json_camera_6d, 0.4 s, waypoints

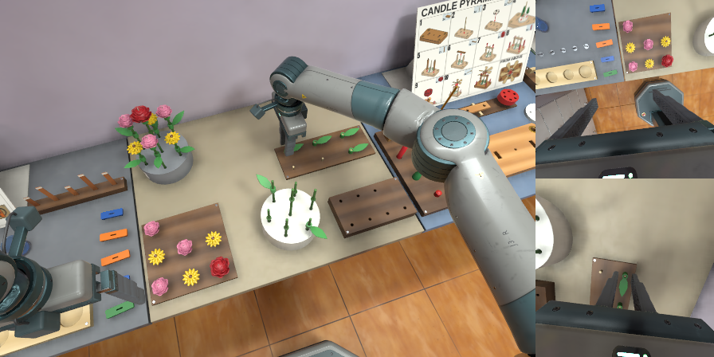R 55 -93 908, 2 48 87, -31 -83 47, 30. L -282 215 516, 3 48 87, 96 -27 12, 128. Base. Camera 793, -2 -48 -88
{"right": {"position": [0.055, -0.093, 0.908], "rotation": [-0.949, 0.286, -0.133, -0.315, -0.827, 0.466], "gripper": 0.030}, "left": {"position": [-0.282, 0.215, 0.516], "rotation": [-0.293, -0.833, 0.469, 0.956, -0.269, 0.120], "gripper": 0.128}, "base": [0.000, 0.000, 0.000]}

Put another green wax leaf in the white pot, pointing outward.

{"right": {"position": [0.054, -0.084, 0.925], "rotation": [-0.952, 0.280, -0.128, -0.306, -0.829, 0.467], "gripper": 0.030}, "left": {"position": [-0.282, 0.215, 0.516], "rotation": [-0.293, -0.833, 0.470, 0.956, -0.269, 0.119], "gripper": 0.128}, "base": [0.000, 0.000, 0.000]}
